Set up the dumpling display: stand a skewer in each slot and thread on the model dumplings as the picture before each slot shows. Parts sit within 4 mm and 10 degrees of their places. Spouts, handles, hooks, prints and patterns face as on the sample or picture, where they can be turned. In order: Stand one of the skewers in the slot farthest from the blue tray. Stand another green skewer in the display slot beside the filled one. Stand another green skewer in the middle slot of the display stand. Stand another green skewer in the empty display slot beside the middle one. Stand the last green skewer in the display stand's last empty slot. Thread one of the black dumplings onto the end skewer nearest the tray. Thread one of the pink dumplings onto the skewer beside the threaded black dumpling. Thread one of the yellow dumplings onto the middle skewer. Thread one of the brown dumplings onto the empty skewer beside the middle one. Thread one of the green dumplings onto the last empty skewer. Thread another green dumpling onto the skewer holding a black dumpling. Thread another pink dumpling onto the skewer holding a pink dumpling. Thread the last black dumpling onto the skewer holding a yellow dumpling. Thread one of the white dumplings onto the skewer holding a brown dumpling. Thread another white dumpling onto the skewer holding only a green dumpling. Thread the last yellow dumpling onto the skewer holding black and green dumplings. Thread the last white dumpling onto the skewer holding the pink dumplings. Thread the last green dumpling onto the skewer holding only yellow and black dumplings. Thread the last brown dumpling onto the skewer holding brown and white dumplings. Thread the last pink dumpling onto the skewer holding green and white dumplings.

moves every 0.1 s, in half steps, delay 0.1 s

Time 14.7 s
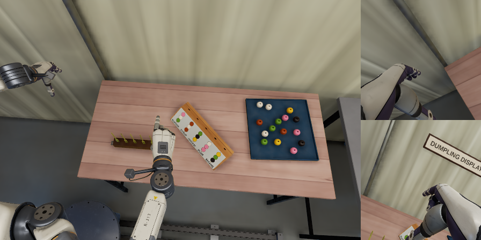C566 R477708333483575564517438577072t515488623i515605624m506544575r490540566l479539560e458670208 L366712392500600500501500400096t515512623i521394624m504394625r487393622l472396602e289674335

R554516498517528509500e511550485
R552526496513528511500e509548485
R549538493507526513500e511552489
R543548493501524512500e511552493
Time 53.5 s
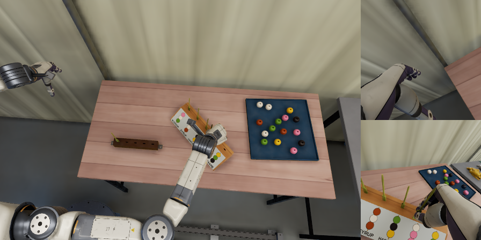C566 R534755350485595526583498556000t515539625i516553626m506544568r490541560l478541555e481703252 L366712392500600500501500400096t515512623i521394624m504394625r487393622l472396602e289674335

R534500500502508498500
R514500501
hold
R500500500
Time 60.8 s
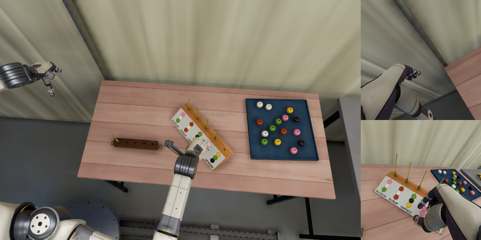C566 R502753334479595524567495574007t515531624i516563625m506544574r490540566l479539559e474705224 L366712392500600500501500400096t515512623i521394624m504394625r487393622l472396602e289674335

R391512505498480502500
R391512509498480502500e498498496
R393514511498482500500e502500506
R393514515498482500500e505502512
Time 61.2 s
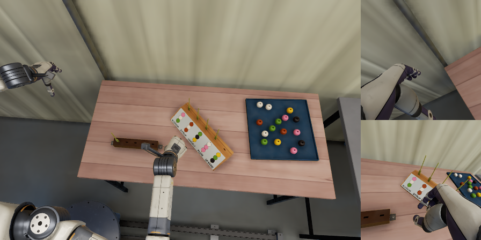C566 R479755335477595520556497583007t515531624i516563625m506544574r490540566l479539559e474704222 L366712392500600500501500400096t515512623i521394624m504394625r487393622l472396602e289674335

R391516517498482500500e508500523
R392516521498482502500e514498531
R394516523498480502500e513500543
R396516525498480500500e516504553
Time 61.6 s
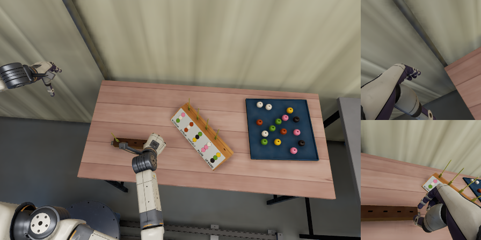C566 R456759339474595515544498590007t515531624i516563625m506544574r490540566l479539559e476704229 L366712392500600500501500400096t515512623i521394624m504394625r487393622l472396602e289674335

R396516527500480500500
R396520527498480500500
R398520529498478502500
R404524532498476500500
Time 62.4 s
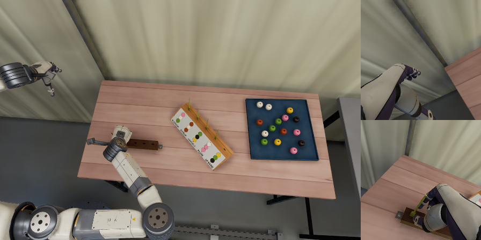C566 R421769349472596505516500599007t515531624i516563625m506544574r490540566l479539559e481704258 L366712392500600500501500400096t515512623i521394624m504394625r487393622l472396602e289674335

R492532501500498502500
R496520500
R498508500
hold
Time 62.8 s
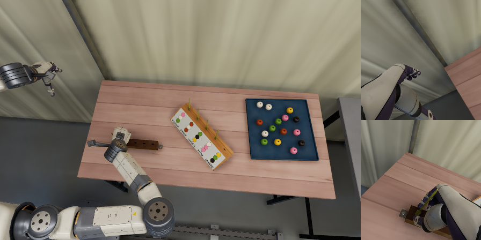C566 R419773349471596504515500599007t515531624i516563625m506544574r490540566l479539559e480704260 L366712392500600500500500400096t515512623i521394624m504394625r487393622l472396602e289674335

hold
Rt500504500i500495500
hold
Rt500504500i500495500
Rt500504500i500495500
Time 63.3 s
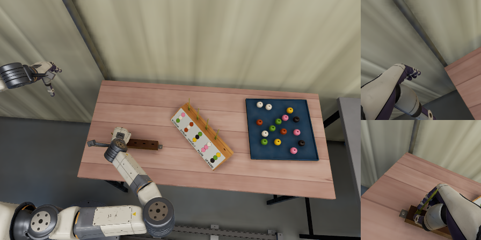C566 R419773349471596504515500599001t515535624i516558626m506544574r490540566l479539559e481704260 L366712392500600500501500400096t515512623i521394624m504394625r487393622l472396602e289674335

Rt500504500i501495500
Rt500504500i501494500
Rt500504500i501495500
Rt500501500i500497499
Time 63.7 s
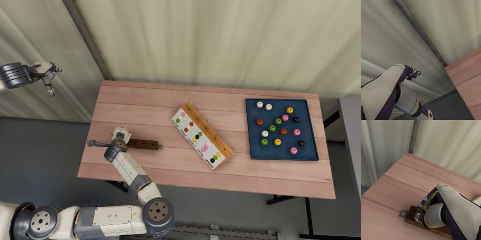C566 R419773349471596504515500599000t515538625i516554626m506544574r490540566l479539559e480704260 L366712392500600500501500400096t515512623i521394624m504394625r487393622l472396602e289674335

Rt501505498i501494497m500500498r500500498l500500499
Ri501495498m500500497r500500497l500500497
R500492500t500507498i501493498
R500474500t500506499m500500497r500500497
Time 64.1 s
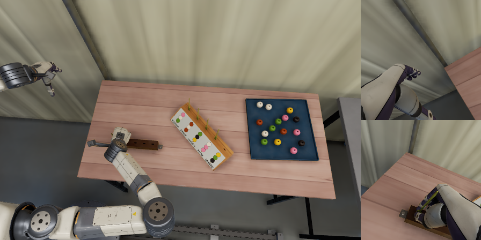C566 R420773349471596504515500599000t515539624i517554626m506544572r490540564l478539557e481704260 L366712392500600500501500400096t515512623i521394624m504394625r487393622l472396602e289674335

R500458500500502500500m500500497r500500497l500501498
R500450498500504500500m500500497r500501498
R518454497500512500500
R546460495500524500500
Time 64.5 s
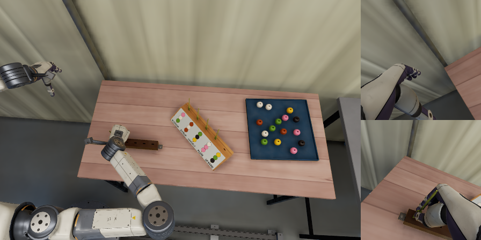C566 R421763349471596506519500598000t515539625i516553626m506544568r490541561l478540555e481703257 L366712392500600500501500400096t515512623i521394624m504394625r487393622l472396602e289674335

R577470493500530500500
R597478488502528498500e494506433
R611486489502524498500e491508429
R611490489500522500500e492508435
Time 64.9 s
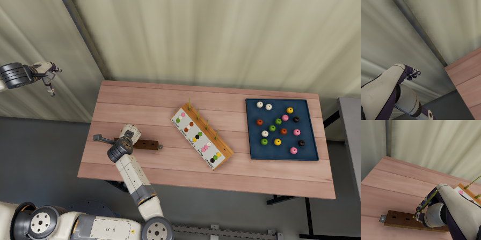C566 R440758347474596512538499592000t515539625i516553626m506544568r490541561l478540555e480704244 L366712392500600500500500400096t515512623i521394624m504394625r487393622l472396602e289675335

R611492489500520500500e492502447
R611496487500518500500e489506455
R611496489500518500500
R613496490500518498500
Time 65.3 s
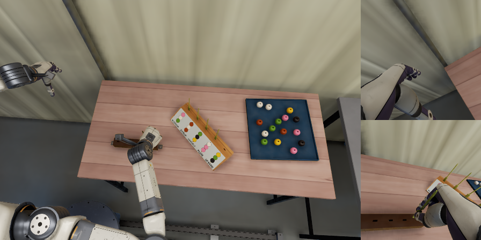C566 R463757345475595516551499586000t515539625i516553626m506544568r490541561l478540555e478705234 L366711392500600500501500400096t515512623i521394624m504394625r487393622l472396602e289674335

R613498490500518498500
R613496490500518498500
R613496490502518500500e498502494
R613498490502518500500e498508496
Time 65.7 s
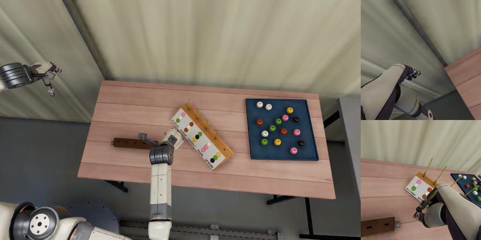C566 R487756343477596519561499579000t515539625i516553626m506544568r490541561l478540555e477705231 L366712392500600500501500400096t515512623i521394624m504394625r487393622l472396602e289674335

R613496490500518498500e502504504
R613496490500518498500e503500512
R611498489500520500500e505504518
R611498491500520500500
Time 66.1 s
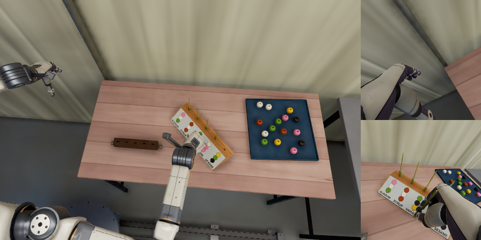C566 R511756341480595522571499570000t515539625i516553626m506544568r490541561l478540555e478706234 L366712392500600500501500400096t515512623i521394624m504394625r487393622l472396602e289674335

R611498489500518498500
R611498489500518498500
R609498489500520498500
R603498493500518498500
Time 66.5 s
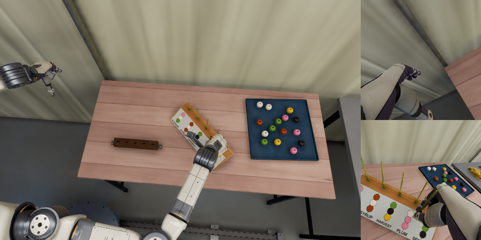C566 R534755338483595525580499560000t515539625i516553626m506544568r490541561l478540555e479705241 L366712392500600500501500400096t515512623i521394624m504394625r487393622l472396602e289674335

R587498494500516498500
R562498496500512498500
R538498497500508498500
hold
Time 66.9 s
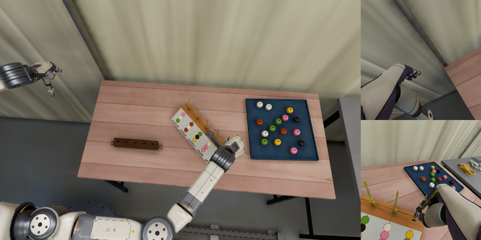C566 R548755338486596526585498553000t515539625i516553626m506544568r490541561l478540555e480704249 L366712392500600500501500400096t515512623i521394624m504394625r487393622l472396602e289674335

hold
hold
R494506500500500504500
R488512497498500506500
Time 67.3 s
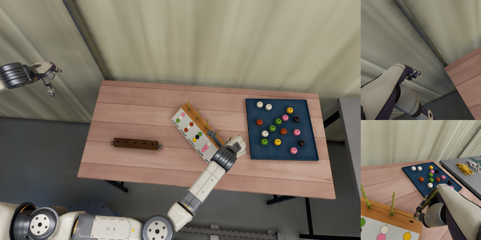C566 R548755337486595526585498553000t515539625i516553626m506544568r490541561l478540555e480704250 L366712392500600500501500400096t515512623i521394624m504394625r487393622l472396602e289674335

R490514497498500506500
R496514498498500504500
R502514500
R504516502
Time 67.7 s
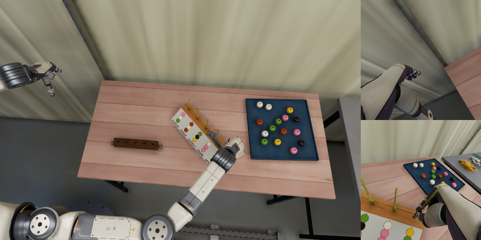C566 R547758337483595525585502553000t515539625i516553626m506544568r490541561l478540555e480704250 L366712392500600500501500400096t515512623i521394624m504394625r487393622l472396602e289674335

R506518502
R506518500
R502516500
R498514500
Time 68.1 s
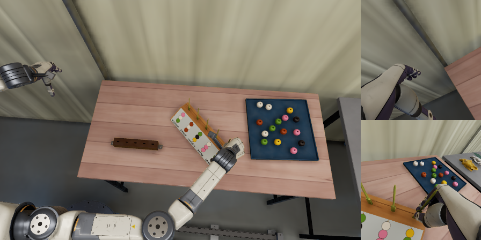C566 R548762337483595525585502553000t515539625i516553626m506544568r490541561l478540555e481704252 L366712392500600500501500400096t515512623i521394624m504394625r487393622l472396602e289674335

R498508500
hold
hold
Rt502506498i501494499r500501499l501500499
R500502500
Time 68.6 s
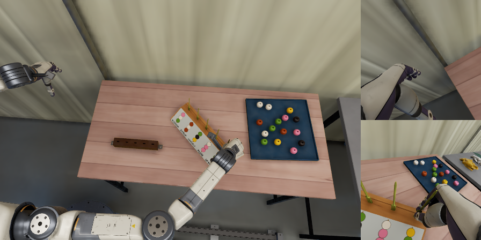C566 R548763337483595525585502553000t515539625i516553626m506544568r490541561l478540555e481704252 L366712392500600500501500400096t515512623i521394624m504394625r487393622l472396602e289674335

R500510500
R500520500
R502524500
R502522500
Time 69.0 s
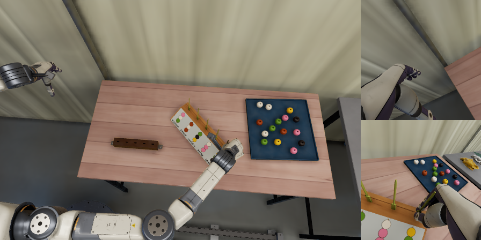C566 R548765337483595525585502553000t515538625i517552626m506544568r490542560l479540554e481704253 L366712392500600500501500400096t515512623i521394624m504394625r487393622l472396602e289674335

R500516500
hold
hold
hold
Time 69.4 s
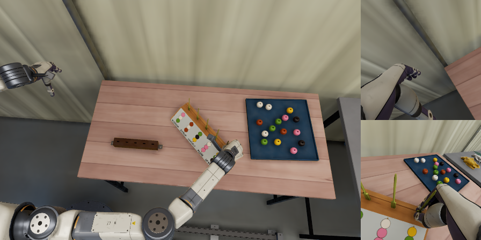C566 R548767337483595525585502552000t516538625i517552626m506544568r490542560l479540554e481704253 L365712392500600500501500400096t515512623i521394624m504394625r487393622l472396602e289674335

Rt500506498i500497499
Rt500502500i500499500
Rt500499500i500501500
Rt501497500i500503500
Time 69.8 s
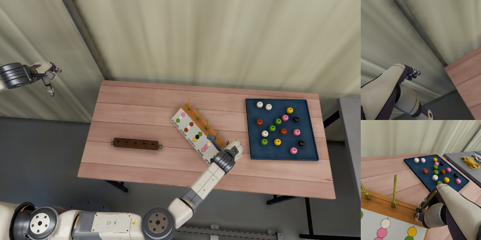C566 R548768337483595525585502552000t515537625i516552626m506544568r490542560l479540554e481704253 L366712392500600500501500400096t515512623i521394624m504394625r487393622l472396602e289674335

Rt500495499i499506500
Rt500491499i498517500m500500503r500500502l500500502
Rt499493500i497519500m500500504
Rt500498500i499510498m500500505
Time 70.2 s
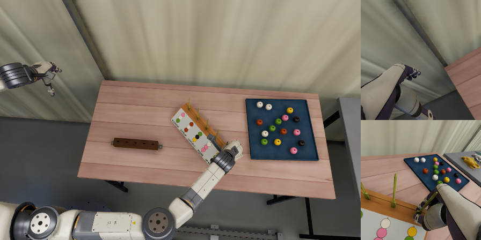C566 R548768337483595525585502553007t515530624i515560627m506544569r490542561l479540555e481704253 L366712392500600500501500400096t515512623i521394624m504394625r487393622l472396602e289674335

Rt500502500i500500499m500500502r500500502l500500502
Ri501495500m500500502
Rr500500502l500500502
hold
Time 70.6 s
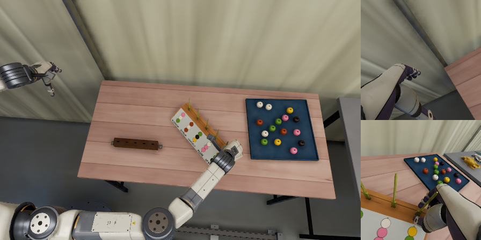C566 R548768337483595525585502553008t515531624i515564626m506544573r490542564l478540557e481704253 L366712392500600500501500400096t515512623i521394624m504394625r487393622l472396602e289674335

R500496498r500499501l500499501
R504484494r500499501
R509468491500498500500
R511450485500488498500r500499501l501500501
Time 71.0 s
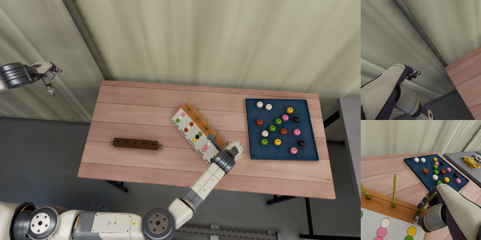C566 R548766336483595525585502553008t515531624i516563626m506544574r490541565l478539559e481704252 L366712392500600500501500400096t515512623i521394624m504394625r487393622l472396602e289674335

R509442479498478498500l501500501 L498500500
R504440476498470498500 L484500499
R498444476498464496500 L464500500
R490448477498462496500 L436500502
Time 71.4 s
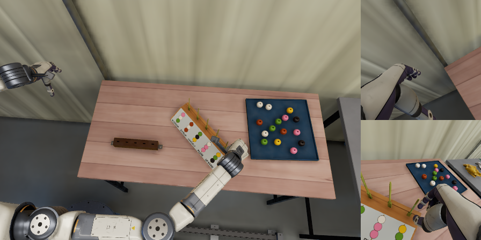C566 R550754332480596521575501566008t515531624i516563626m506544574r490540566l479539560e480704250 L364712392500600500501500400096t515512623i521394624m504394625r487393622l472396602e285674336

R481452479498462496500 L414500500
R475458482498462496500e498506498 L400500499
R473466484498462496500e498508500 L396500499
R471470486496462496500 L394498499
